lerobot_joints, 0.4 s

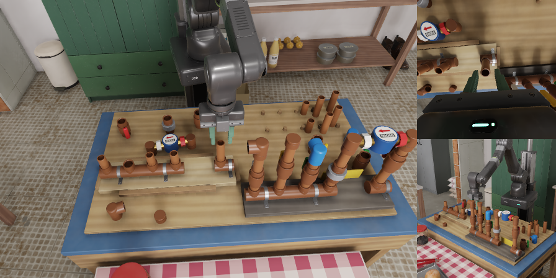R joints 3 47 68 0 64 9, 646 -91 173, 0 0 -100, 20 98 0, 36. Torso joints 528. Base. Camera 1144 -236 763, -65 14 -75, 25 97 -3
{"j1.pos": 2.5, "j2.pos": 47.4, "j3.pos": 68.0, "j4.pos": 0.1, "j5.pos": 64.4, "j6.pos": 9.0, "grip.pos": 33, "t1.pos": 528.3, "forward.pos": 0.0, "left.pos": 0.0, "turn_left.pos": 0.0}

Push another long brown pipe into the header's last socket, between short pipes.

{"j1.pos": -5.5, "j2.pos": 42.7, "j3.pos": 74.6, "j4.pos": 0.1, "j5.pos": 62.5, "j6.pos": 5.2, "grip.pos": 44, "t1.pos": 528.3, "forward.pos": 0.0, "left.pos": 0.0, "turn_left.pos": 0.0}
